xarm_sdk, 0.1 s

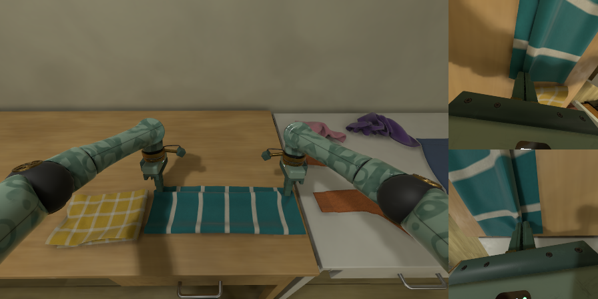R 513 -216 827, -29 0 -96, 96 -1 -29, 3. L 526 224 830, -30 1 -95, -95 -1 30, 1. Base. Head 0 45. Camera 137 0 1408, 71 0 -71, 0 -100 0
right.set_servo_cartesian([513.4, -216.1, 827.3, -163.0, -0.1, 89.5])
right.set_gripper_position(21)
left.set_servo_cartesian([526.1, 223.8, 830.4, 162.7, 0.5, -89.6])
left.set_gripper_position(8)
base.move(0.0, 0.0, 0.0)
head.move(0.0, 44.9)

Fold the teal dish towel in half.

right.set_servo_cartesian([513.8, -217.2, 826.9, -162.9, 0.0, 89.5])
right.set_gripper_position(25)
left.set_servo_cartesian([526.5, 223.9, 829.9, 162.8, 0.6, -89.6])
left.set_gripper_position(14)
base.move(0.0, -0.1, 0.0)
head.move(-0.1, 45.0)
